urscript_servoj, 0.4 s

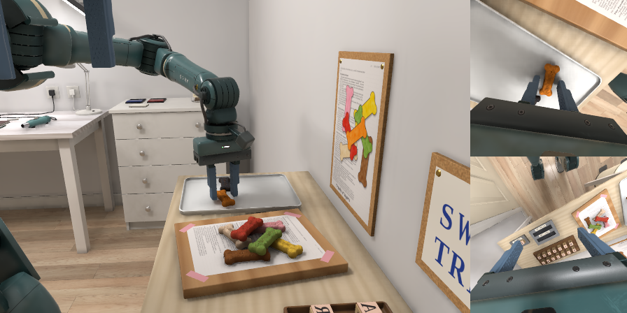R joints 125 33 -99 102 -59 94 -112, 402 -109 316, 0 0 -100, 0 100 0, 110. L joints 75 65 -92 108 -101 78 -13, 419 316 24, 0 1 -100, -84 -55 -1, 35. Torso joints 414. Base. Camera 599 -361 322, -21 93 -30, 98 22 -2
servoj([2.1863, 0.5697, -1.7360, 1.7792, -1.0330, 1.6389, -1.9556]) # right
rq_move(0) # right
servoj([1.3083, 1.1383, -1.5974, 1.8784, -1.7683, 1.3551, -0.2288]) # left
rq_move(173) # left
set_torso([0.414])
set_base([0.000, 0.000, 0.0000])

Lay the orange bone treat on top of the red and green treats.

servoj([1.2964, 1.1330, -1.6008, 1.8658, -1.7708, 1.3418, -0.2340]) # left
rq_move(220) # left
